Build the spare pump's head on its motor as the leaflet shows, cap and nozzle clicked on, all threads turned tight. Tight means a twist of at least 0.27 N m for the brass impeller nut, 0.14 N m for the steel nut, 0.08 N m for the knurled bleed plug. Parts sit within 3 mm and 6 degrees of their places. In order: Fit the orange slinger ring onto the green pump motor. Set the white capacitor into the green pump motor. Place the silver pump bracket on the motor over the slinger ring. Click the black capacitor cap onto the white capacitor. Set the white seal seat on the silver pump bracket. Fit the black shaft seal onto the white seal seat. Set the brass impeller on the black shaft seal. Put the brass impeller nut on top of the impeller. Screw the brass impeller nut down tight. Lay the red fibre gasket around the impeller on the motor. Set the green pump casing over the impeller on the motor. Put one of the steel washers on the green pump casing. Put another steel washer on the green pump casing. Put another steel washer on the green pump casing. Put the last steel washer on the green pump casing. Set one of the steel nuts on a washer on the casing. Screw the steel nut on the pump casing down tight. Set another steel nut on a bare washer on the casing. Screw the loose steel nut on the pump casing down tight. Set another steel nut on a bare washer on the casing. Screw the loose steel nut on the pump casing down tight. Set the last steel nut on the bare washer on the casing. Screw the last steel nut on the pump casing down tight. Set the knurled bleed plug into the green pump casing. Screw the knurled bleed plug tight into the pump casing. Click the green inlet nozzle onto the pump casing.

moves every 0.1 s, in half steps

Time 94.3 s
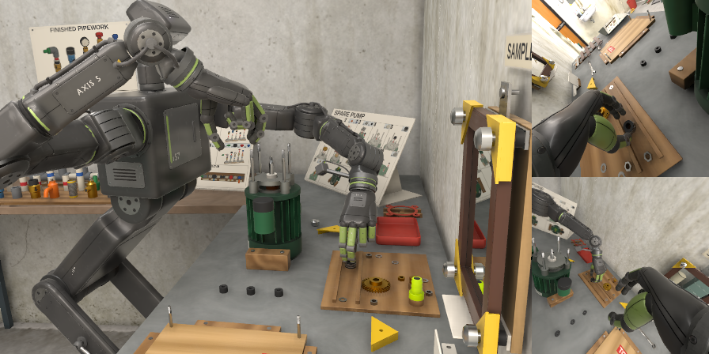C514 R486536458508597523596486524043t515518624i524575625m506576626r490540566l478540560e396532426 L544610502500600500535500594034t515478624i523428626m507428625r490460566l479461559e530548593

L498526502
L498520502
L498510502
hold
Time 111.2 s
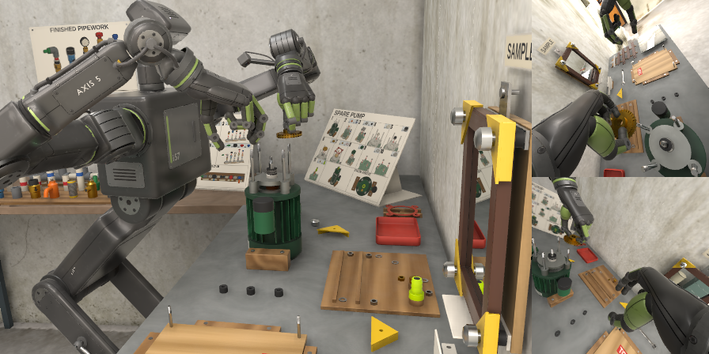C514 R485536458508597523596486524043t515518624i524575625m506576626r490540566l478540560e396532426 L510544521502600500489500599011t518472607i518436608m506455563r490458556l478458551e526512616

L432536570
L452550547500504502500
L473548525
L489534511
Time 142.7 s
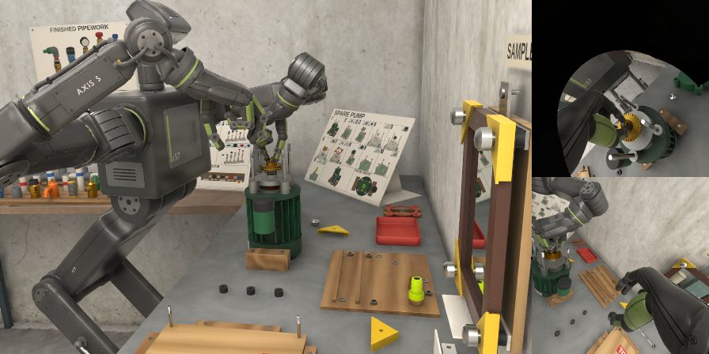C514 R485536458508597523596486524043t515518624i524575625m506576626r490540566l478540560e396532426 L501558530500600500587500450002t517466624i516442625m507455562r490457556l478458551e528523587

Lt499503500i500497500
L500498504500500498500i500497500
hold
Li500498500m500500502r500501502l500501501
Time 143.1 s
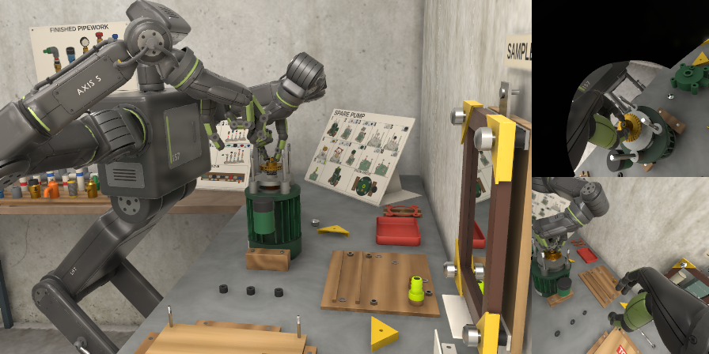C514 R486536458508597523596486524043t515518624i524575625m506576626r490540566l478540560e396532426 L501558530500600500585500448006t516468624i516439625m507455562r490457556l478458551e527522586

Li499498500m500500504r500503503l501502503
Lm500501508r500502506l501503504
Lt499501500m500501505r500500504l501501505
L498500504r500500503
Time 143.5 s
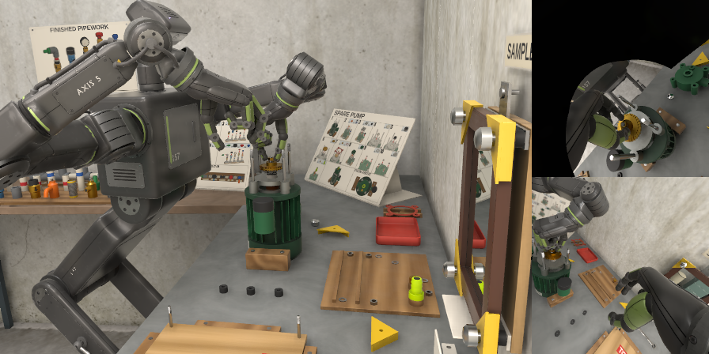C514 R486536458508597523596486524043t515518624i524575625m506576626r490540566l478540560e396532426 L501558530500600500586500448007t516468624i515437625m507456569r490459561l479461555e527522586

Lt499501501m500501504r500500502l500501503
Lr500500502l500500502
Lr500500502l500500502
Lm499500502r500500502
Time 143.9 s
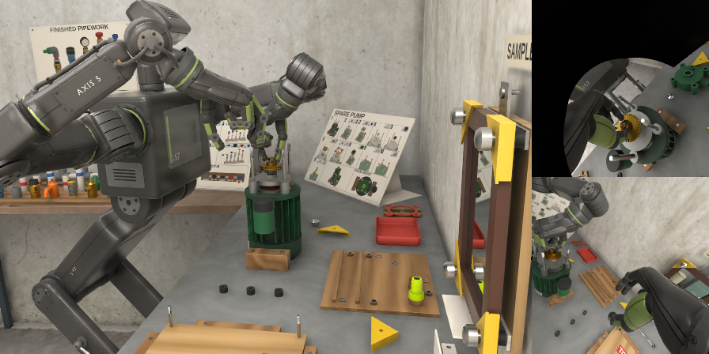C514 R486536458508597523596486524043t515518624i524575625m506576626r490540566l478540560e396532426 L501558530500600500586500448008t515470625i515437625m507457572r490459563l479461558e528522586

L500498502500474500500m499499502r500500502
L500498502500426500500
L500498504500392500500r500500501e513494591
L500498504498382500500
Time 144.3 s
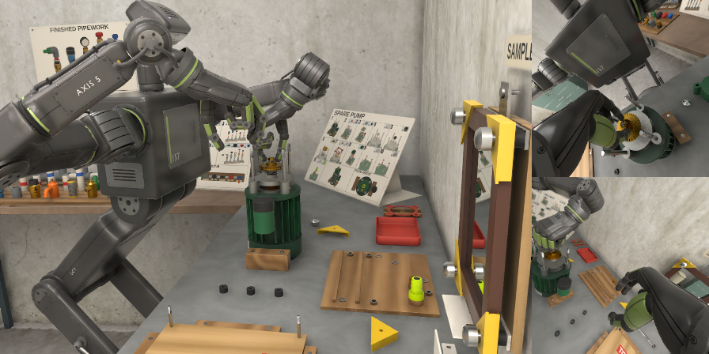C514 R486536458508597523596486524043t515518624i524575625m506576626r490540566l478540560e396531426 L501558530501600501598499481008t515470625i515437625m506457574r490459565l479461559e529522597

L498498504498380500500e496478608
L498498502498380500500
L498496500498390500500e477458591
L498496500498414500500
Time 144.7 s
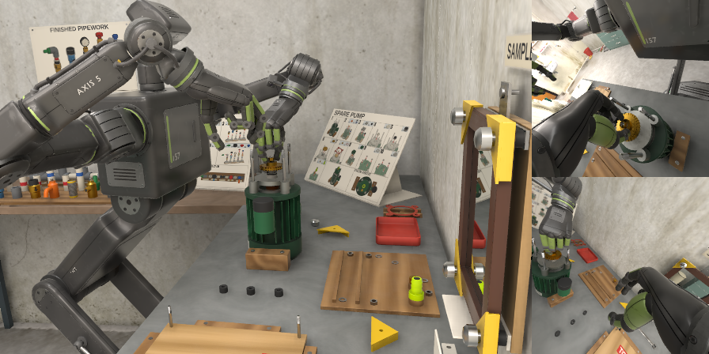C514 R486536458508597523596486524043t515518624i524575625m506576626r490540566l478540560e396532426 L501558530501600501572498570008t515470625i515437625m506456574r490459566l479461559e527516619

L498496502498432500500
L500498504498440500500e474458535
L500498504500440500500
L498498502500440500500
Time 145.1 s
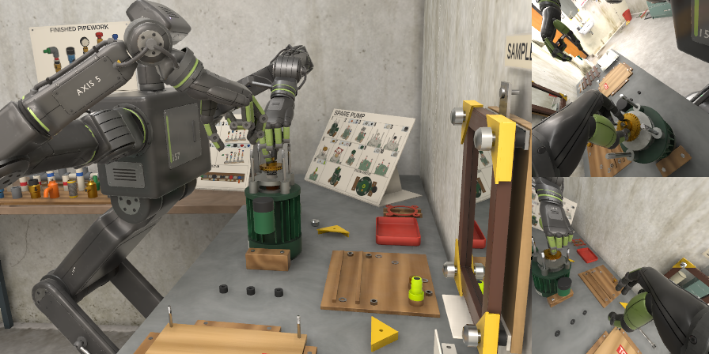C514 R486536458508597523596486524043t515518624i524575625m506576626r490540566l478540560e396532426 L501558530501600501531499595008t515470625i515437625m506456574r490459566l479461559e522506626

L498498502498440500500
L500498502498440500500e462436500
L500498504500440500500
L498498504500440500500
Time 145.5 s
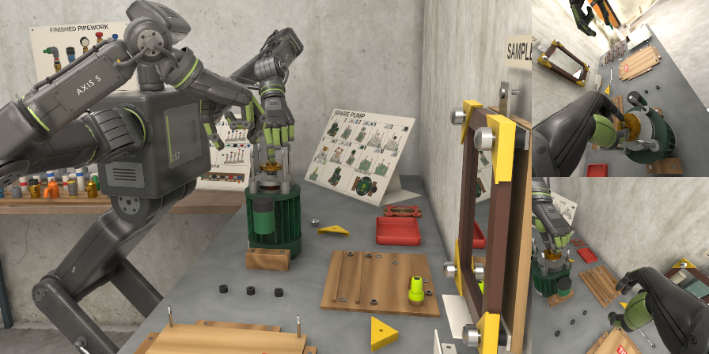C514 R485536458508597523596486524043t515518624i524575625m506576626r490540566l478540560e396532426 L502558530502600501487500599008t515470625i515437625m506456574r490459566l479461559e514493627

L498498502500438500500
L500498502500438500500e460442462
L500498502500430500500
L500498502500416502500e448438429
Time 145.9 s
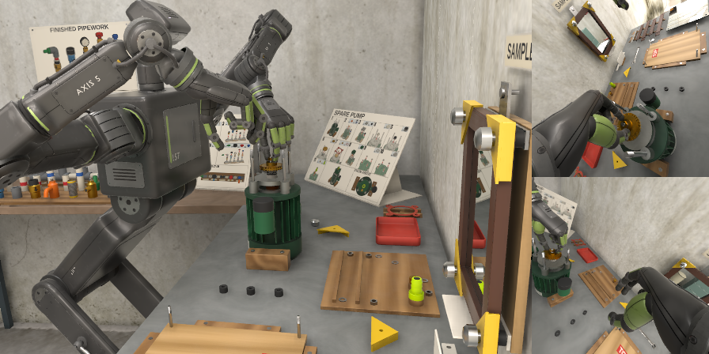C514 R485536458508597523596486524043t515518624i524575625m506576626r490540566l478540560e396532426 L502558530502600501443500582008t515470625i515437625m506456574r490459566l479461559e506481619

L500498502498402500500
L500498502500390500500e456462394
L500498502500382500500e482492389
L500500502500378500500
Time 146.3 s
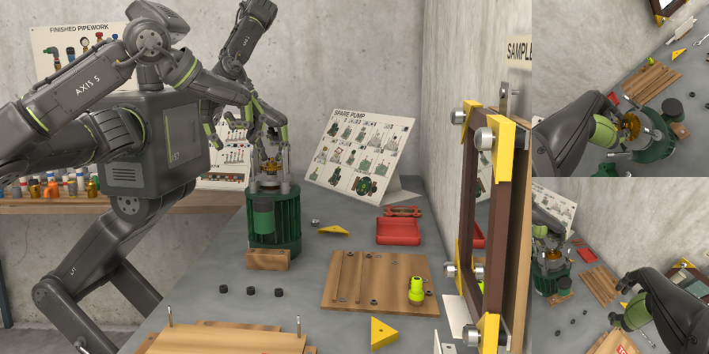C514 R485536458509597523596486524043t515518624i524575625m506576626r490540566l478540560e396532426 L501558530502600501404501529008t515470625i515437625m506456574r490459566l479461559e497473599

L500502502500378500500t500494500i500504501
L498500502498378500500e503528410
L496500502498390500500t500499500i500505500e550560433
L500500504500434502500i501508499e552554463
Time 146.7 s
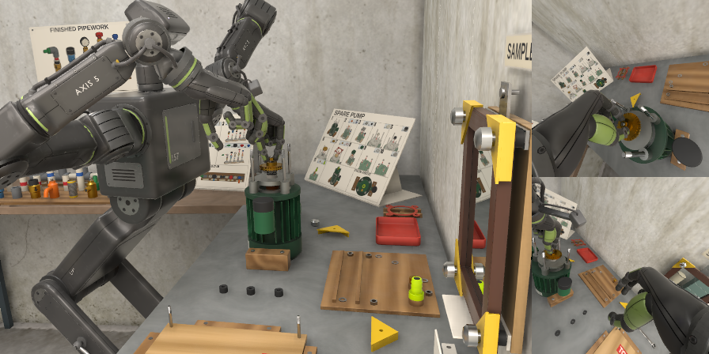C514 R485536458509597523596486524043t515518624i524575625m506576626r490540566l478540560e396532426 L500558530502600500423502436003t515466625i515439626m506456574r490459566l479461559e498478580

L502500504502490502500t500495498i501507498e532528492
L500500502500552502500t501488497i502511497m500500498r500500498l500500499
L498500500500598500500t502482495i503513495m500500497r500500497l501500497
L498498502500618500500i503514495e544516576
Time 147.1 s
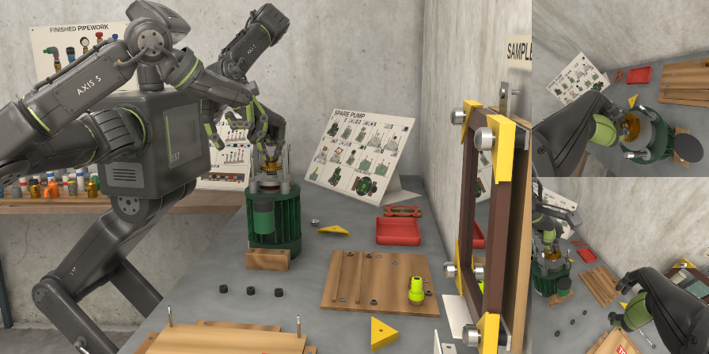C514 R485536458508597523596486524043t515518624i524575625m506576626r490540566l478540560e396531426 L501558530501600501408502460001t515465625i516442626m506456573r490459564l479461558e504482585

L500498502498620500500i502515494m500500497r500500497
L502500500498620502500m500500497r500500497l501500498
L500498500500618500500m500500497l500500498e548550610
L498498502500614500500m500500497r500500497l500500498
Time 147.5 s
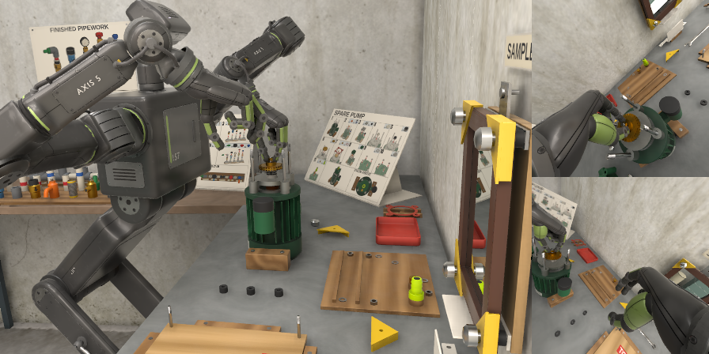C514 R486536458508597523596486524043t515518624i524575625m506576626r490540566l478540560e396531426 L501558530501600501411501545001t516465625i516443626m506456569r491460561l479461555e516490606

L498498502500608500500m500500497l500500498
L500498502500590500500m500500497r499500497l500499498e522562577
L500498502500572500500
L498498502500562500500m500500497r500499498l500499498
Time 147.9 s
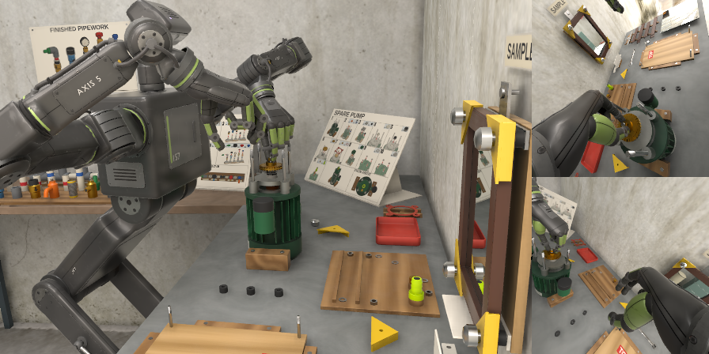C514 R486536458508597523596486524043t515518624i524575625m506576626r490540566l478540560e396532426 L502558530501600501454500589001t516465625i516442626m506456566r490460558l479460553e521503623

L498498502498560500500
L498498502498560500500
L498498502500560500500t500484494m500499498r499499499l500499499
L498498502500560500500
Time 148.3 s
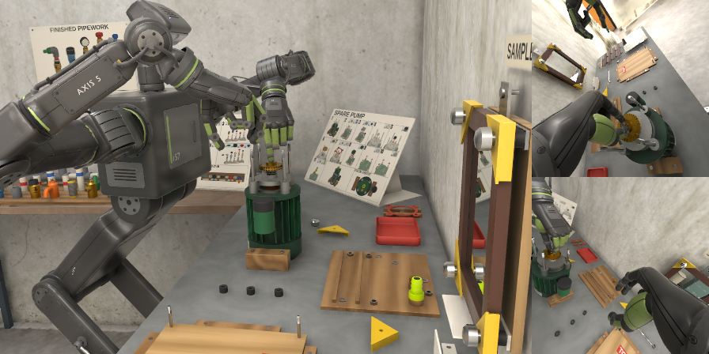C514 R486536458508597523596486524043t515518624i524575625m506576626r490540566l478540560e396532426 L501558530501600501502499600001t516465625i516442626m506455564r490459557l478459551e524513627

L498498502500562500500e516538491
L498498502500562500500r500499499
L498498502500560500500
L498498502500560500500
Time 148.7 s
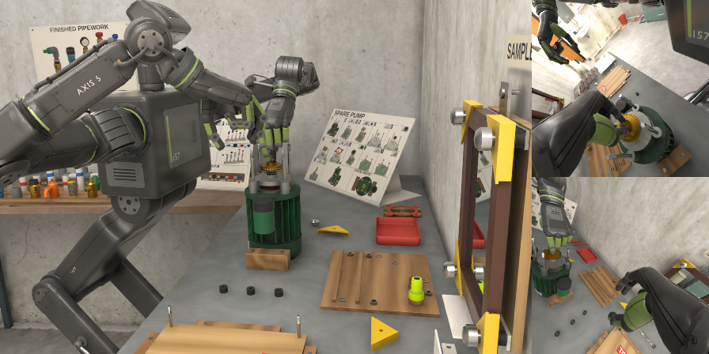C514 R486536458508597523596486524043t515518624i524575625m506576626r490540566l478540560e396532426 L501558530501600501546499589001t515465625i516443626m506455563r490458556l478458551e528521623

L498498502500560498500e512522465
L498498502500542498500
hold
hold
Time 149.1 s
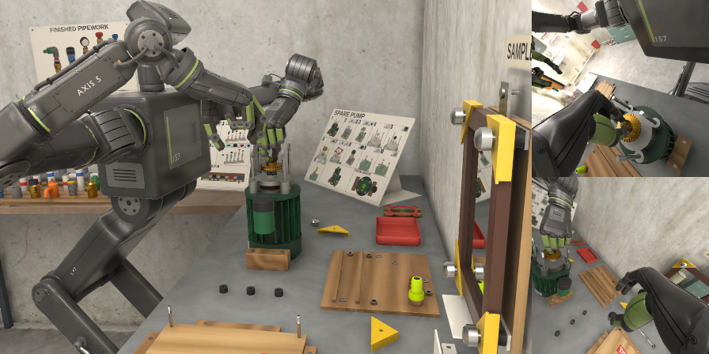C514 R486536458508597523596486524043t515518624i524575625m506576626r490540566l478540560e396532426 L501558530501600501570499571002t515465625i516443626m506455563r490457556l478458551e529524618

hold
L498498504500548500500
L498498504500598500500
L500498502500620500500e508522389
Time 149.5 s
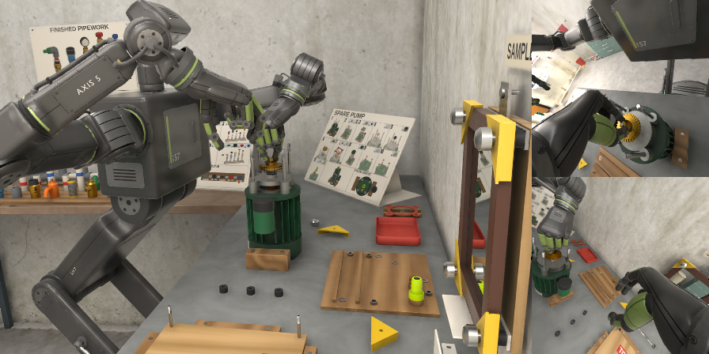C514 R485536458508597523596486524043t515518624i524575625m506576626r490540566l478540560e396532426 L501558530501600500590499543001t515465624i516442626m506455563r490457556l478458551e531528609

L498498502500622500500
L498498504500620500500e488490392
L498498504500614500500t500489496i502511496e479454411
L498498504502572498500t500496499i501504499e481450449
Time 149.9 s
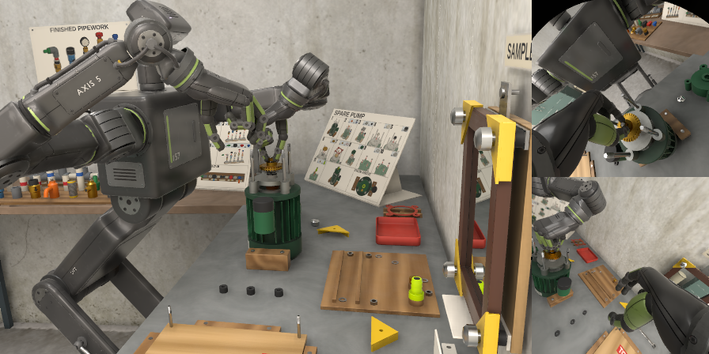C514 R486536458508597523596486524043t515518624i524575625m506576626r490540566l478540560e396531426 L501558530499600500591500458001t516465624i516442626m506455563r490457556l478458551e529526588

Lt500501500i500499500
Lt499503500i499496500
Lt499504500i499495500
L500498502
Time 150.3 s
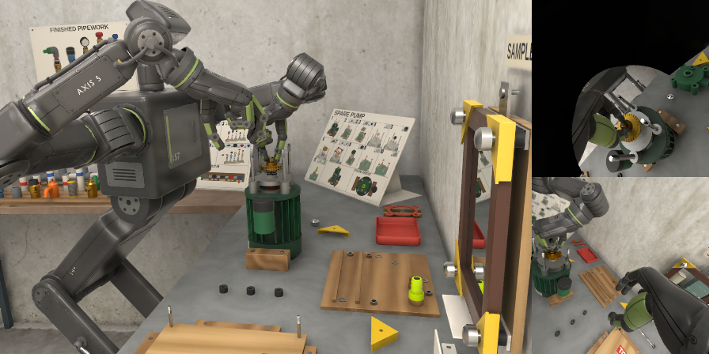C514 R486536458508597523596486524043t515518624i524575625m506576626r490540566l478540560e396531426 L501558530500600500586500448006t515468625i515439626m506455563r490457556l478458551e528523586

Li500497500m500500502r500501502l500501501
L498498502500492500500m500499504r500503503
L498498502500450500500m500501505r500502506l500501504
L500498504498406498500m500502507r500501504l501501503e512494579
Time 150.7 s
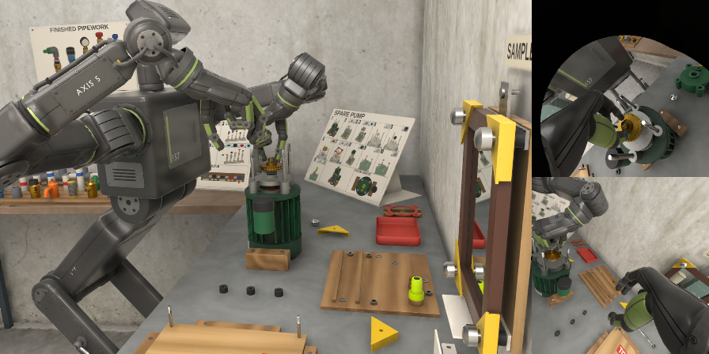C514 R485536458508597523596486524043t515518624i524575625m506576626r490540566l478540560e396532426 L501558530500600501592500462010t515470625i516436626m506455566r490460559l478460552e528523589

L500498504498386498500t500499500m500501505r500500503l501501506
L500498504498380500500m500499504r500499504e502484608
L498498502498378502500m500500502l500500503
L498496502498382500500m500500502r500499503l500500502e480460601
